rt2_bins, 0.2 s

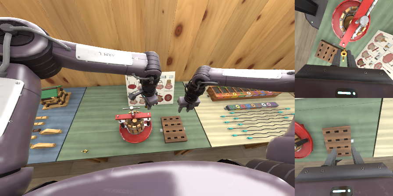R 440 -281 221, 0 0 -100, -2 -100 0, 44. L 442 -47 305, 0 1 -100, 92 38 0, 17. Base. Camera 132 -11 779, 61 -6 -79, -10 -99 0

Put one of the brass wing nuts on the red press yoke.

0 128 128 128 128 128 128 153 128 127 101 127 128 129 255 128 128 128
